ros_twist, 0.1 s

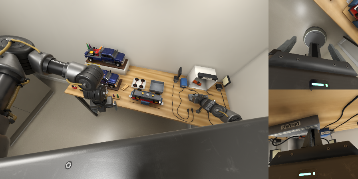R 458 -578 46, 72 -15 -68, 20 98 0, 11. L 364 128 226, 0 0 -100, 0 -100 0, 110. Base. Camera 117 -8 812, 53 -8 -84, -14 -99 0

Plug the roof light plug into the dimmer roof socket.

right_twist: {linear: {x: 0.000, y: -0.001, z: 0.020}, angular: {x: 0.00, y: 0.00, z: 0.00}}
right_gripper: {position: 0.000}
left_twist: {linear: {x: 0.000, y: 0.000, z: 0.000}, angular: {x: 0.00, y: 0.00, z: 0.00}}
left_gripper: {position: 0.110}
cmd_vel: {linear: {x: 0.001, y: 0.000}, angular: {z: 0.01}}
